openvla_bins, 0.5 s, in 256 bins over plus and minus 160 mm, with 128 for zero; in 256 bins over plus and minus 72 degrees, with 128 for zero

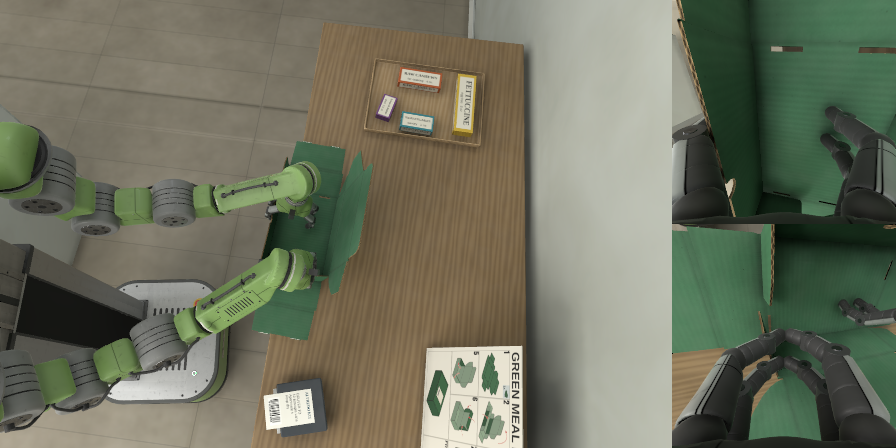R -78 115 1227, 12 8 99, 15 -99 6, 0, tips 19 -4 147, 18 8 147, -18 6 147, -18 -6 147. L -128 -25 1349, -18 31 93, 97 23 11, 92, tips 18 54 146, 18 -54 147, -18 -54 147, -18 54 146. Base. Camera 2089, 1 -34 -94

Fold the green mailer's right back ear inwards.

111 130 136 128 128 128 0 128 127 128 128 129 128 128 129 128 128 127 127 128 128 128 128 128 128 185 128 128 128 128 128 128 128 128 128 128 128 128 128 128 128
